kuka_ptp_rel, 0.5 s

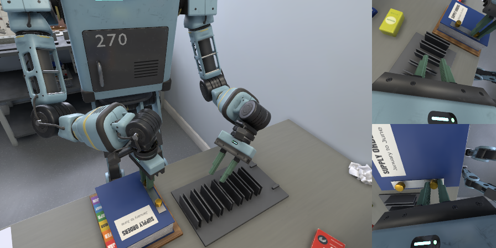R joints 40 4 -45 93 23 -109 120, 402 -37 816, 0 0 -100, -95 -31 0, 19. L joints 25 14 -6 99 53 -83 125, 476 160 848, 28 -65 -71, -92 -40 0, 30. Torso joints 495. Base. Camera 852 -145 1385, -71 35 -61, 39 92 7

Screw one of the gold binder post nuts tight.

R: PTP_REL {A1 -1.79, A2 -2.31, A3 3.28, A4 -0.34, A5 -3.77, A6 -1.39, A7 10.35}
R: GRIP(0.1)
